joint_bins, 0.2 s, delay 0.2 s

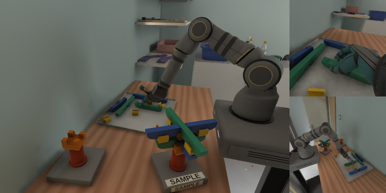R joints 25 56 12 104 54 -44 25, 543 -211 36, 64 -6 -77, -9 -100 -1, 27, tips 13 20 104, 18 59 105, 4 60 105. Torso joints 547. Base. Camera 302 648 492, 23 -88 -42, -96 -26 2

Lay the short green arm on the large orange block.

128 128 128 128 128 128 128 49 128 130 128 128 126 128 128 126 128 128 128 128 128
